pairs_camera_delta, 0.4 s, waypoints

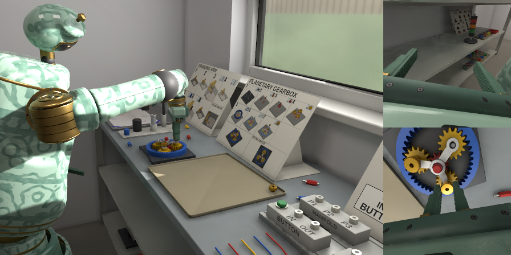R -58 31 1376, -1 95 31, -24 -30 92, 23. L -487 224 1480, 95 17 -28, -33 51 -80, 110. Base. Camera 1276, 1 -95 -30

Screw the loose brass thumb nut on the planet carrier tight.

R: position x=+0 y=+0 z=+1 rotation rx=-0.5 ry=+29.2 rz=+9.3 grip=-22 | L: position x=+0 y=+0 z=+0 | base forward=+0 left=+0 turn_left=+0.0
